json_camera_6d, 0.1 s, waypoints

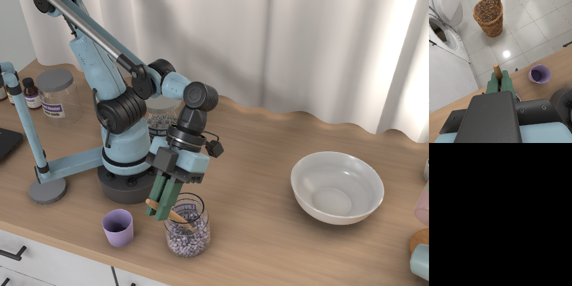R -99 120 781, -36 93 11, -80 -37 47, 10. Camera 769, 0 -75 -66
{"arm": {"position": [-0.099, 0.120, 0.781], "rotation": [-0.475, -0.078, -0.877, -0.804, -0.366, 0.468], "gripper": 0.010}}

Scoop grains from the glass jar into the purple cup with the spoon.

{"arm": {"position": [-0.107, 0.123, 0.772], "rotation": [-0.521, 0.027, -0.853, -0.801, -0.360, 0.478], "gripper": 0.000}}
